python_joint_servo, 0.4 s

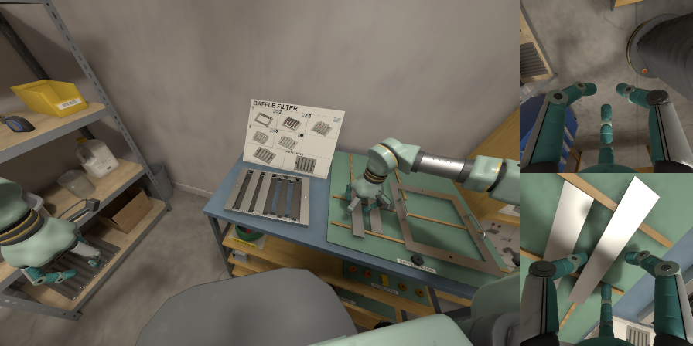R joints 90 73 -104 106 -121 91 127, 419 -432 903, 0 0 -100, 50 87 0, 63, tips 0 -40 147, 34 20 146, -34 20 146. L joints 110 78 -107 133 -120 108 -80, 332 361 1004, 1 0 -100, -17 -99 0, 34, tips 0 25 147, 22 -12 146, -21 -13 147. Torso joints 392. Base. Camera 106 -15 1432, 72 -13 -68, -18 -98 0
right.servo_j([1.563, 1.275, -1.808, 1.859, -2.120, 1.592, 2.210])
right.gripper.move(0.063)
right.move_thumb(0.000, -0.040, 0.147)
right.move_index(0.034, 0.020, 0.146)
right.move_middle(-0.034, 0.020, 0.146)
left.servo_j([1.927, 1.366, -1.872, 2.320, -2.096, 1.885, -1.403])
left.gripper.move(0.034)
left.move_thumb(0.000, 0.025, 0.147)
left.move_index(0.022, -0.012, 0.146)
left.move_middle(-0.021, -0.013, 0.147)
torso.move(0.392)
base.move(0.000, 0.000, 0.000)

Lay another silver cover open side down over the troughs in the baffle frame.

right.servo_j([1.528, 1.271, -1.808, 1.853, -2.124, 1.552, 2.230])
left.move_index(0.022, -0.012, 0.147)
